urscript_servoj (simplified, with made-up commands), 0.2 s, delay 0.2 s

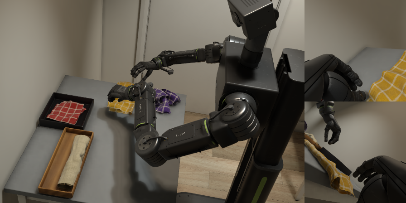R joints 6 56 -20 55 -17 70 62, 462 -422 10, 50 57 -66, 44 49 75, 58, tips 12 4 104, 18 75 105, 3 74 105, -11 75 102, -23 75 92. L joints 51 5 -78 91 5 -62 73, 515 -166 72, 23 -29 -93, -91 29 -31, 9, tips 13 -29 105, 17 -50 106, 3 -50 106, -10 -50 102, -23 -52 92. Torso joints 698. Base. Camera 286 1093 1111, 5 -78 -63, -98 -15 11
right: servoj([0.0991, 0.9790, -0.3451, 0.9599, -0.3021, 1.2251, 1.0800])
right: rq_move(71)
right: set_thumb([0.012, 0.004, 0.104])
right: set_index([0.018, 0.075, 0.105])
right: set_middle([0.003, 0.074, 0.105])
right: set_ring([-0.011, 0.075, 0.102])
right: set_little([-0.023, 0.075, 0.092])
left: servoj([0.8955, 0.0869, -1.3695, 1.5838, 0.0856, -1.0837, 1.2825])
left: rq_move(227)
left: set_thumb([0.013, -0.029, 0.105])
left: set_index([0.017, -0.050, 0.106])
left: set_middle([0.003, -0.050, 0.106])
left: set_ring([-0.010, -0.050, 0.102])
left: set_little([-0.023, -0.052, 0.092])
set_torso([0.698])
set_base([0.000, 0.000, 0.0000])

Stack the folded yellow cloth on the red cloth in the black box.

right: servoj([0.1398, 0.9136, -0.3470, 0.8854, -0.2992, 1.2830, 1.0370])
right: rq_move(53)
right: set_thumb([0.012, 0.001, 0.104])
right: set_index([0.018, 0.078, 0.105])
right: set_middle([0.003, 0.078, 0.105])
right: set_ring([-0.011, 0.078, 0.102])
right: set_little([-0.024, 0.079, 0.091])
left: rq_move(226)
left: set_thumb([0.013, -0.028, 0.105])
left: set_middle([0.004, -0.050, 0.106])
